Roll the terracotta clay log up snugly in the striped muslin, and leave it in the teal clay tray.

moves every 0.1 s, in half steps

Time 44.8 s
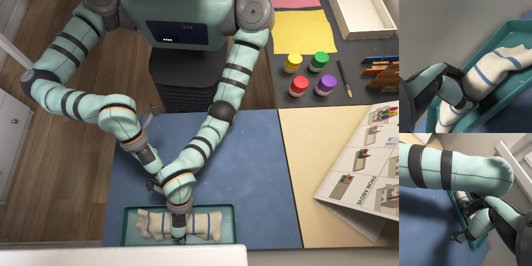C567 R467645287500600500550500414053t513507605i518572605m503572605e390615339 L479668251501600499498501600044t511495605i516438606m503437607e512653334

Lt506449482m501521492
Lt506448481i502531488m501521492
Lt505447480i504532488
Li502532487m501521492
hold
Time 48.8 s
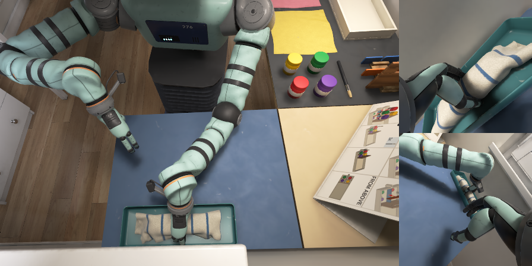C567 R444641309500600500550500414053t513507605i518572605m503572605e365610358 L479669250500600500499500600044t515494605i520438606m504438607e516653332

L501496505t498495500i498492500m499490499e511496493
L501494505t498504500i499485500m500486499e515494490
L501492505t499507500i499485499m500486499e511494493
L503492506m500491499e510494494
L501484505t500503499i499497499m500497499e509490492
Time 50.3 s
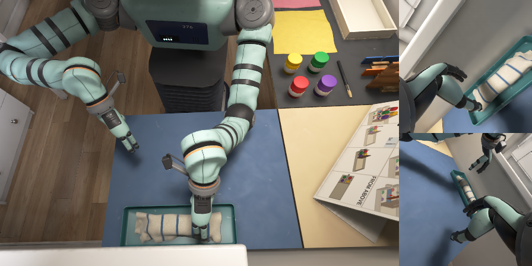C567 R444641309500600500550500414053t513507605i518572605m503572605e365610358 L495639257499600499499501600064t513499605i517422605m504422605e524646326

L518490508
hold
hold
hold
hold
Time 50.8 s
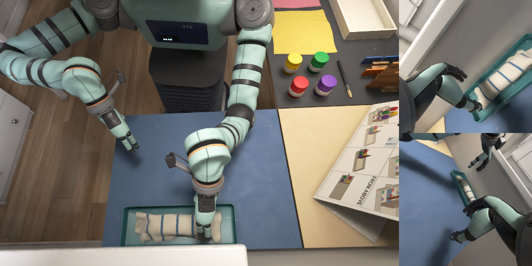C567 R444641309500600500550500414053t513507605i518572605m503572605e365610358 L497638258500600500499500600064t513499605i517422605m504422605e525646326

hold
hold
hold
hold
hold
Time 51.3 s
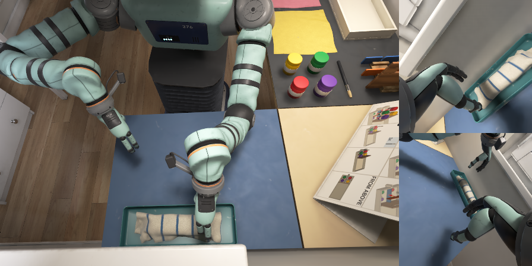C567 R444641309500600500550500414053t513507605i518572605m503572605e365610358 L497638258500600500499500600064t513499605i517422605m504422605e525646326

done
